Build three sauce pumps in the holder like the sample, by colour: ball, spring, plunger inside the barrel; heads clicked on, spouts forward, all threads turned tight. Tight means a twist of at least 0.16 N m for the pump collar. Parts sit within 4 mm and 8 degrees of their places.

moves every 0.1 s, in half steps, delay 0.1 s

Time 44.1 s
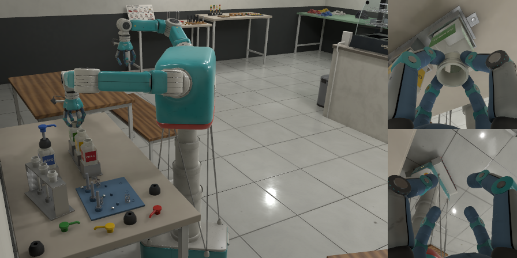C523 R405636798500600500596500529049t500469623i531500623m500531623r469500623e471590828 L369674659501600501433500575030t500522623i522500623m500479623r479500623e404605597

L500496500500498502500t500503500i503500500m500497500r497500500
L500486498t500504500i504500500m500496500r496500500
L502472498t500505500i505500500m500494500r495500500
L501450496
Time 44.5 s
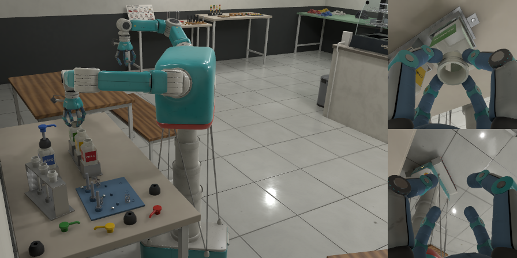C523 R405636798500600500596500529049t500469623i531500623m500531623r469500623e471590828 L369672659500600500433500574037t500526623i525500623m500475623r475500623e404604597

L501436486500502498500m500497500
L498438461500506498500
L495448434500510500500
L492454415500512500500
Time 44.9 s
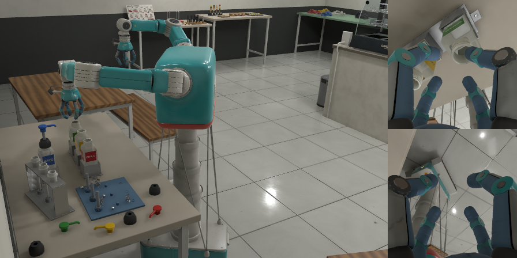C523 R405636798500600499596500529049t500469623i531500623m500531623r469500623e471590828 L368660653501600500435500576044t500529623i528500623m500472623r472500623e406599593

L492456407500512500500
L493458403500512500500
L491458402498514500500i499500500m500501500
L491460402498514500500t500496499i494500498m500507498r506500498
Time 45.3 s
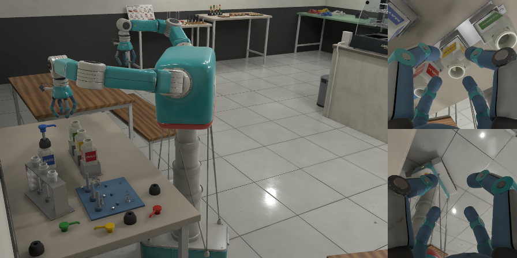C523 R405636798500600500596500529049t500469623i531500623m500531623r469500623e471590828 L366652633500600500443500582044t500529623i528500623m500472623r472500623e413595579

L491462402500514500500t500500501i499500500m500501500r501500500
L491470400500514500500
L491478398500514500500t500501501i501500501m500499501e536490460
L490486396500514500500i501500501m500499501
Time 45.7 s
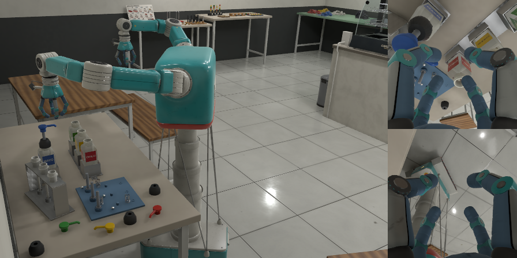C523 R405636798500600500596500529049t500469623i531500623m500531623r469500623e471590828 L363645612500600500452500588041t500528624i526500623m500474623r474500623e420592569

L492494396498514500500m500499500
L491512398498514500500
L491526400500512500500t500499500
L492542405500512500500
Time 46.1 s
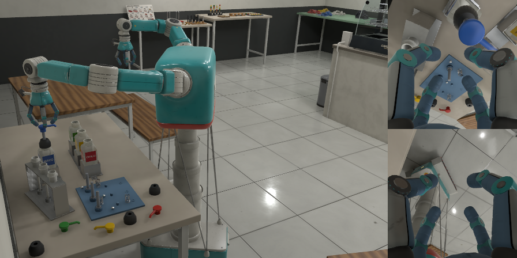C523 R405636798500600500596500529049t500469623i531500623m500531623r469500623e471590828 L361646589500600500461500592042t500528624i527500623m500473623r473500623e427593562

L493550413500512500500
L493552423498512500500
L494548438498510502500m500501500
L497538463
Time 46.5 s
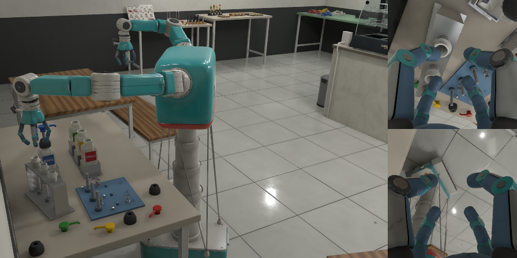C523 R405636798500600500596500529049t500469623i531500623m500531623r469500623e471590828 L358657571500600500469500595041t500527624i527500623m500473623r473500623e429598558

L500528482
L501512496
L502502500
hold
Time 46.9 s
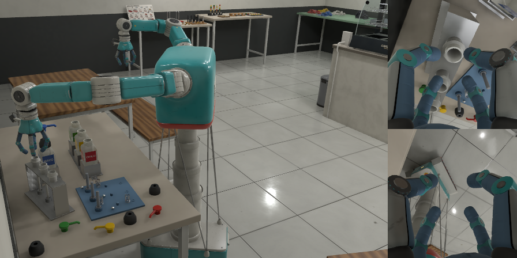C523 R405636798500600500596500529049t500469623i531500623m500531623r469500623e471590828 L358662568500600499470500596040t500527624i527500623m500473623r473500623e430601557

hold
L500504502
L499514504
L499524504502502498500
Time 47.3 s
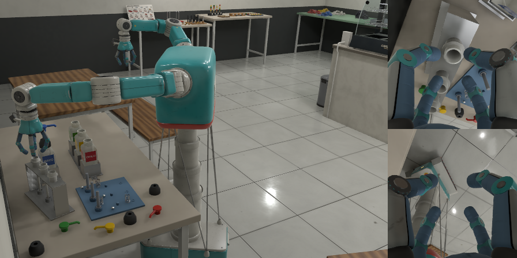C523 R405636798500600500596500529049t500469623i531500623m500531623r469500623e471590828 L358663568500600499470500596040t500527624i527500623m500473623r473500623e430601557

L500530502t500495499i495500499m500504500r503500500
L500526502500500500500t500494499r504500500
L502518500t500494500i495500500m500504500r504500500
L502508500t500495500i496500500m500505500r504500500
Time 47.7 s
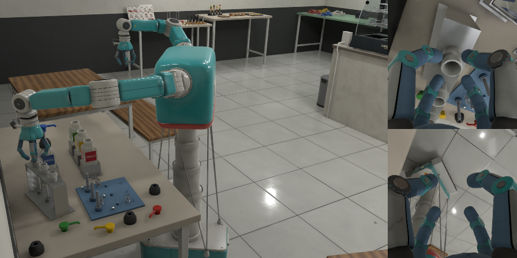C523 R405636798500600500596500529049t500469623i531500623m500531623r469500623e471590828 L357669569500600500471500596033t500523623i524500623m500476623r476500623e428604558

Lt500496500i496500500r504500500
Lt500495500i495500500m500505500r504500500
Lt500495500i495500500m500505500r504500500
Lt500495500i495500500m500502500r504500500
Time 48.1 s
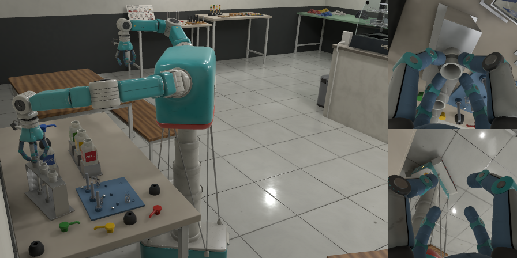C523 R405636798500600500596500529049t500469623i531500623m500531623r469500623e471590828 L357670569500600500471500596024t500518623i519500623m500480623r480500623e428604558

Lt500500499i499500500m500500499r504500500
L502496500t500501499m500500499r505500500
L502486500t500495498i494500497m500507497r504500498
L500470500t500489496i486500494m500515494r512500494
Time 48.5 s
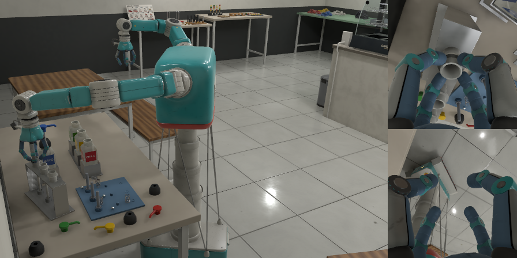C523 R405636798500600500596500529049t500469623i531500623m500531623r469500623e471590828 L358670569500600500471500596024t500518623i519500624m500480623r482500624e428604558

L500442500t500488495i483500492m500517493r514500492
L502418500
L502400500r512500494e505456505
L502394500
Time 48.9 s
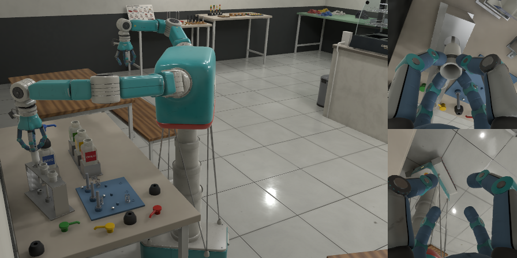C523 R405636798500600500596500529049t500469623i531500623m500531623r469500623e471590828 L357657569500600500471500596020t500515623i518500624m500481623r484500622e429600558

L501390504i483500492
L502394511
L505404536
L508418561
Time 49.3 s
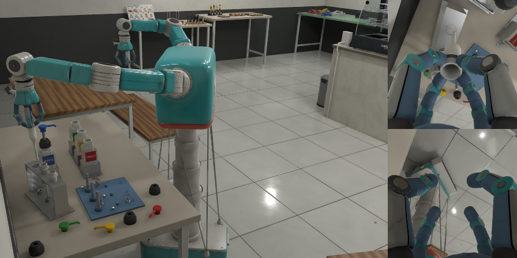C523 R405636798500600500596500529049t500469623i531500623m500531623r469500623e471590828 L358634570500600500471500596020t500515623i518500624m500481623r484500622e429591560

L509424577
L510426582
L510428584
L510430585502500500500
